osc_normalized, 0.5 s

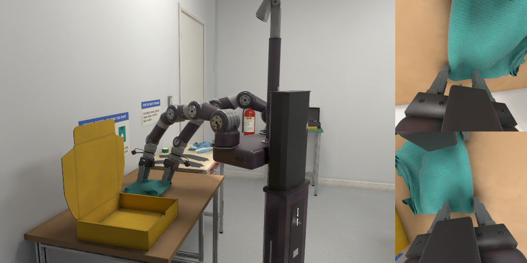R 473 192 38, 13 36 -93, 45 -85 -26, 56. L 600 262 37, 4 31 -95, -46 85 26, 56. Base. Camera -771 1199 580, 69 -70 -16, -71 -70 0

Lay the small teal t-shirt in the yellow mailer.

[-0.016, 0.032, -0.057, -0.310, -0.163, 0.003, -0.19, -0.017, 0.033, -0.059, -0.312, -0.169, 0.000, -0.19, 0.000, 0.000, 0.000]
